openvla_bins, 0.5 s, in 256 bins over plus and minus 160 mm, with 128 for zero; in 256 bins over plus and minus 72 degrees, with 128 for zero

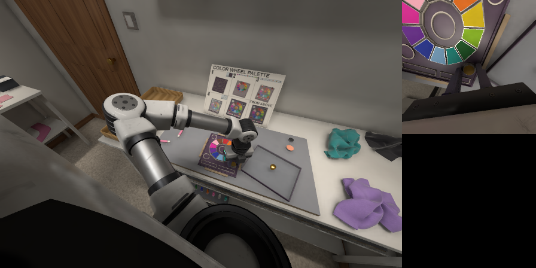R 152 136 625, 0 66 75, 99 -12 11, 33. Base. Camera 1359, 0 -66 -75

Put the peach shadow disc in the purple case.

149 106 112 128 128 128 115 128 128 128
